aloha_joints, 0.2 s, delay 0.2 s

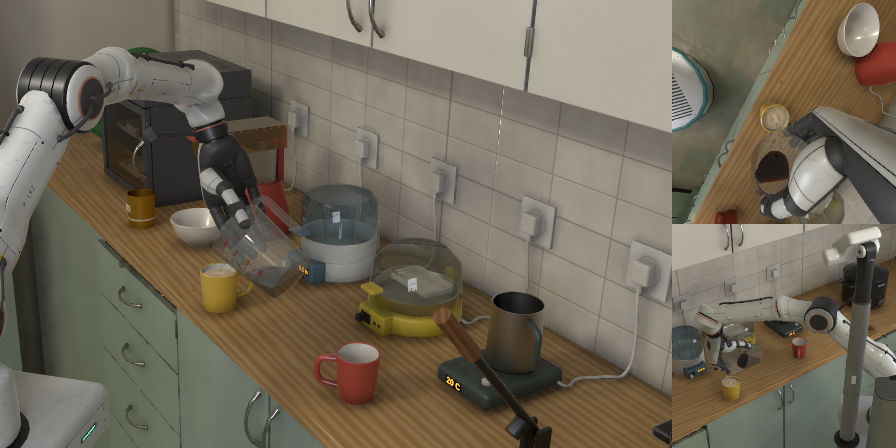R joints -82 44 61 -49 91 -64, 260 608 165, 60 -54 -59, -20 62 -76, 116, tips 21 1 176, 30 146 178, 6 131 178, -18 134 173, -39 134 153. Torso joints 580. Camera 732 -897 797, -18 92 -36, 98 20 3
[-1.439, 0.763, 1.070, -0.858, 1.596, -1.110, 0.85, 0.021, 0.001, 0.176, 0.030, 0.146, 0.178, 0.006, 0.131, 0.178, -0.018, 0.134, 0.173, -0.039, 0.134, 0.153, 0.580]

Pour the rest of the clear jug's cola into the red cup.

[-1.407, 0.740, 1.085, -0.777, 1.569, -1.144, 0.74, 0.024, 0.035, 0.176, 0.029, 0.130, 0.182, 0.006, 0.121, 0.177, -0.018, 0.134, 0.173, -0.040, 0.135, 0.152, 0.580]
